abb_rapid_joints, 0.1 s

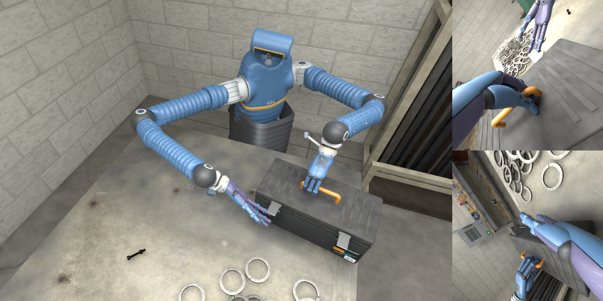R joints -45 103 61 100 150 -34 111, 794 -445 297, 52 79 34, 39 14 -91, 55, tips 78 101 99, 37 164 107, 6 177 111, -18 162 114. L joints 107 9 -76 80 84 -71 19, 774 -228 209, 0 0 -100, -58 81 1, 5, tips 14 -31 144, 23 -52 141, 6 -50 141, -10 -63 137. Torso joints 221. Camera 1225 -786 1086, -63 28 -72, 41 91 -1
T_ROB_R: MoveAbsJ [-45.0,102.8,61.1,99.6,150.1,-33.7,111.3], vmax, fine, tool0;
T_ROB_R: g_MoveTo 54.7;
T_ROB_R: Set_thumb [77.9,100.5,98.8];
T_ROB_R: Set_index [36.9,163.9,106.6];
T_ROB_R: Set_middle [6.3,176.6,111.5];
T_ROB_R: Set_ring [-17.6,161.7,114.1];
T_ROB_L: MoveAbsJ [107.3,9.0,-75.5,80.0,83.9,-71.5,18.7], vmax, fine, tool0;
T_ROB_L: g_MoveTo 5.4;
T_ROB_L: Set_thumb [13.6,-30.7,143.8];
T_ROB_L: Set_index [22.8,-52.2,140.6];
T_ROB_L: Set_middle [5.8,-50.0,140.6];
T_ROB_L: Set_ring [-10.3,-63.4,136.8];
Set_torso [221.4];

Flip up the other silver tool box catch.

T_ROB_R: MoveAbsJ [-44.2,102.6,61.3,99.6,150.3,-33.6,112.0], vmax, fine, tool0;
T_ROB_R: g_MoveTo 55.0;
T_ROB_R: Set_thumb [77.7,100.7,98.7];
T_ROB_R: Set_index [37.0,164.0,106.5];
T_ROB_R: Set_ring [-21.6,161.5,113.8];
T_ROB_L: MoveAbsJ [106.0,9.6,-76.3,81.4,82.5,-70.0,18.9], vmax, fine, tool0;
T_ROB_L: g_MoveTo 0.0;
T_ROB_L: Set_thumb [15.3,-39.7,143.8];
T_ROB_L: Set_index [21.8,-47.1,140.1];
T_ROB_L: Set_middle [5.8,-50.1,140.7];
T_ROB_L: Set_ring [-10.4,-63.3,136.8];
Set_torso [219.8];
